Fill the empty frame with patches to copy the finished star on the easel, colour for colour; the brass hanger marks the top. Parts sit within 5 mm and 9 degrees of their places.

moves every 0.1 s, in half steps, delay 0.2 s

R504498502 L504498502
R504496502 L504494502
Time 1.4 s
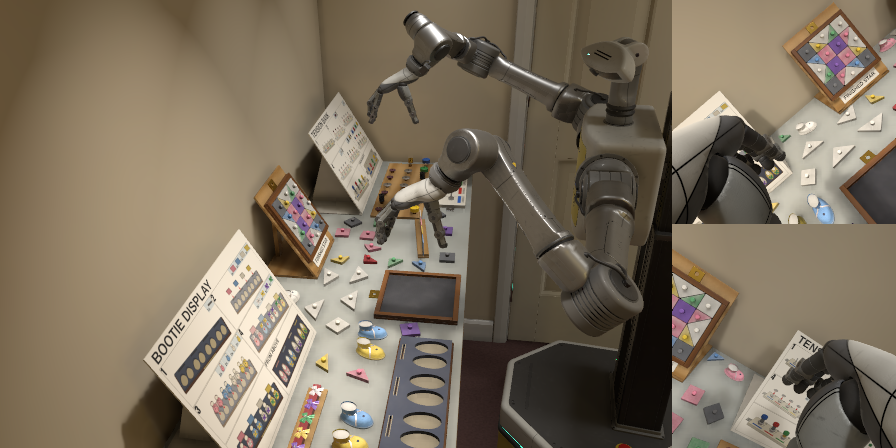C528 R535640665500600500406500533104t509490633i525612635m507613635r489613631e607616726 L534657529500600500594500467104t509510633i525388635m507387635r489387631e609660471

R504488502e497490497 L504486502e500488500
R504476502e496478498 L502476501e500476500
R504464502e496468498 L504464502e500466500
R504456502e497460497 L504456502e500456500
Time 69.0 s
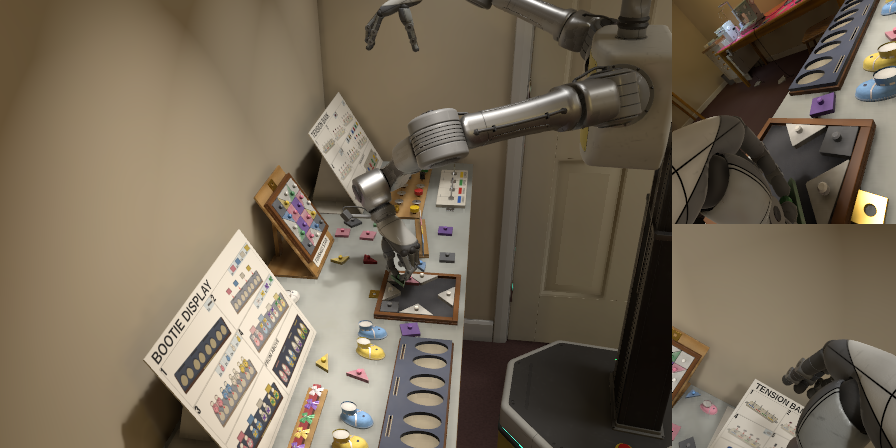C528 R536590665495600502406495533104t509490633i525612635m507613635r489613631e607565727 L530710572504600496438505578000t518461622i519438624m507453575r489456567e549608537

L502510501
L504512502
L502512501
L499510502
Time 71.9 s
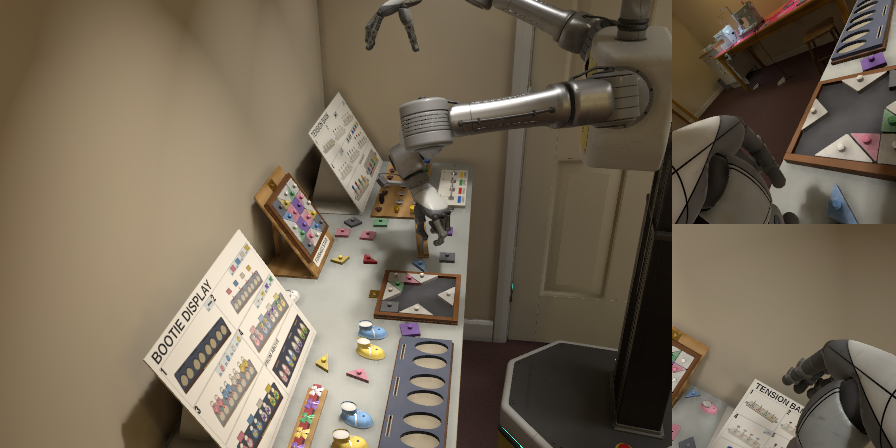C528 R536590665495600502406495533104t509490633i525612635m507613635r489613631e607566727 L557703607503600495444506583014t516471622i518427623m507453580r489457571e545608564

L545512608503506499500e518534606
L537522601502504501500e523532599
L529528589502504501500
L520534561
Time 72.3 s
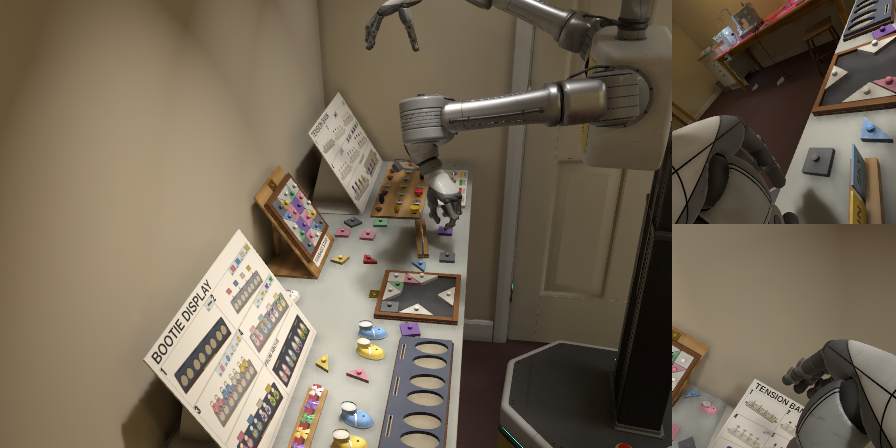C528 R536590666495600502406495533104t509490633i525612635m507613635r489613631e607566727 L567705631503600495448506585014t516471622i518427623m507453580r489457571e548614586

L509536530
L503524508
hold
L501500498502502501500
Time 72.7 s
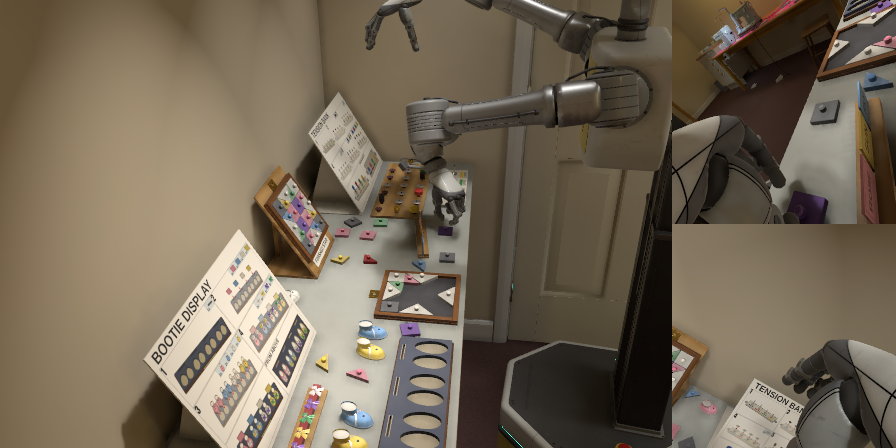C528 R536590666495600502406495533104t509490633i525612635m507613635r489613631e608566727 L570712642503600494449506586014t516471622i518427623m507453580r489457571e552621595

hold
hold
hold
hold
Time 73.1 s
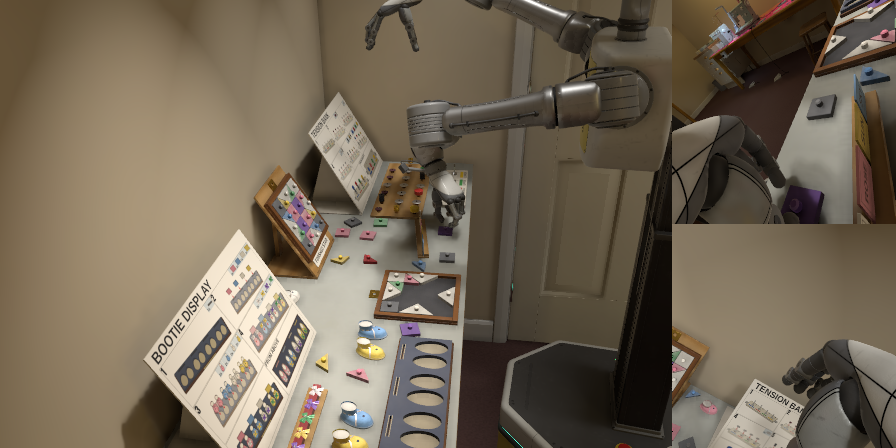C528 R536590666495600502406495533104t509490633i525612635m507613635r489613631e608566727 L570713642503600495449506586014t516471622i518427623m507453580r489457571e552621595

L502498496
hold
L502498496
hold
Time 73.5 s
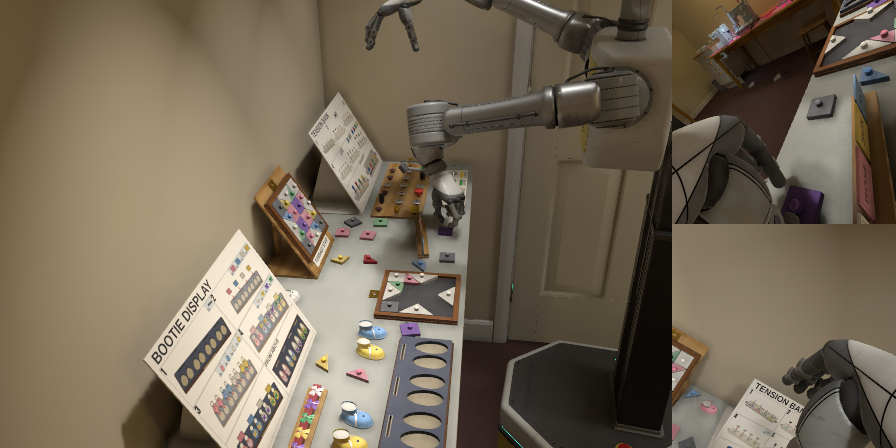C528 R536590666495600502406495533104t509490633i525612635m507613635r489613631e608566727 L570713642503600495449505586014t516471622i518427623m507453580r489457571e552621595

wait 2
L501508498t500497500i500503500
L501516498t501496500i500505500
L501518498
L501514498t501496500i501505500
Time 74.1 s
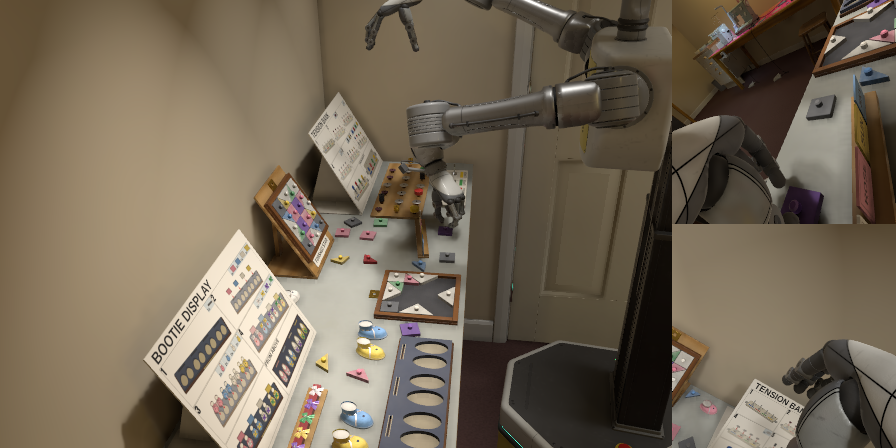C528 R536590666495600502406495533104t509490633i525612635m507613635r489613631e608566727 L570714642503600495449505586012t516469622i518429623m507453580r489457571e552622595

Lt501496500i501505500
L502502496t501496500i501505500
Lt500496500i500505500
L501500498t500496501i500504501
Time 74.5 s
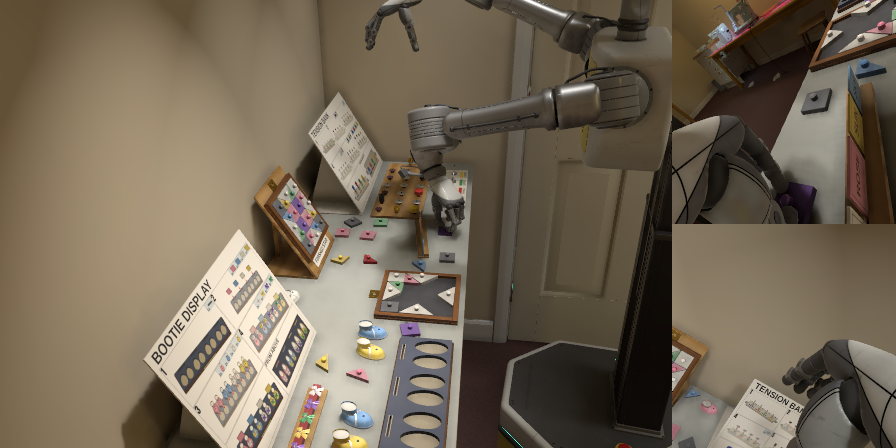C528 R536590666495600502406495533104t509490633i525612635m507613635r489613631e608566727 L570717642503600495449505586004t517464622i519435623m507453580r489457571e553624595

Lt500501500i500504500
Lt500499500i500501500
Lt500497499i500503498m500500499r500500499
Lt501495498m500500496r500500497
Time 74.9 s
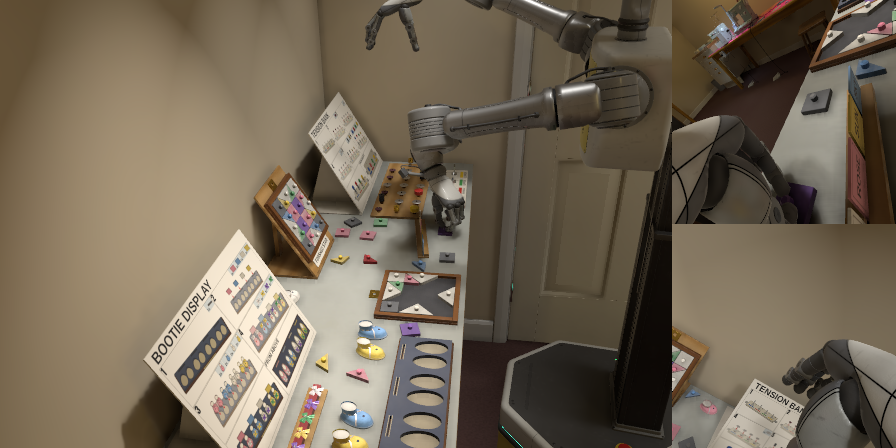C528 R536590666495600502406495533104t509490633i525612635m507613635r489613631e607566727 L570717642503600495449505586001t517463622i519439624m507453580r489457571e553623595

L503496499t500496499
L503476497m500500497r500500497
L503452493t500498500m500500497r500500497e491466496
L505444474i500502500r500499498
L504450450
